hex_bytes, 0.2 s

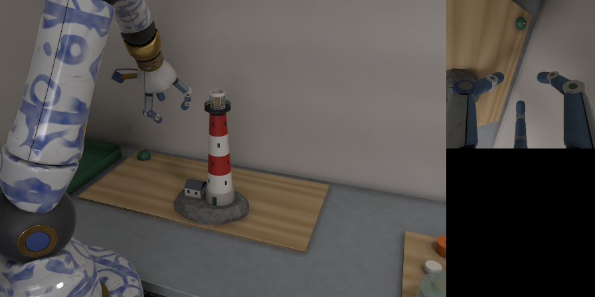R -146 361 986, 12 87 48, 52 -47 72, 65, tips 0 -40 146, 35 20 147, -35 20 146. Base. Camera 571, -1 44 90, 100 2 0

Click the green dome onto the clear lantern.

95A7AC9B390080A76A8B3800800800800800800800800800800800800
